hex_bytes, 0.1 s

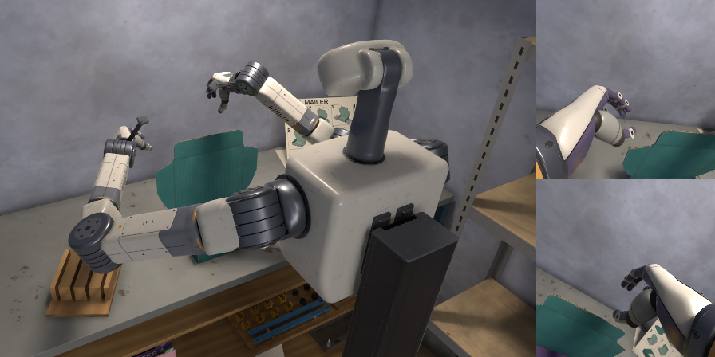R -109 632 1407, -21 92 34, -49 -40 77, 47, tips 15 16 125, 24 77 125, 7 78 126, -10 40 66, -21 39 59. L -314 735 1303, 43 58 69, 74 21 -64, 29, tips 14 -24 124, 23 -69 126, 6 -69 125, -10 -40 66, -22 -39 60. Base. Camera 1923, 4 54 84, 100 -8 0

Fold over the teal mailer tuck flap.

8017D586480080080080F8008008008008008008008008008008008008008008007A1819847800800800B15800800800800800800800800800800800800800800800800800800
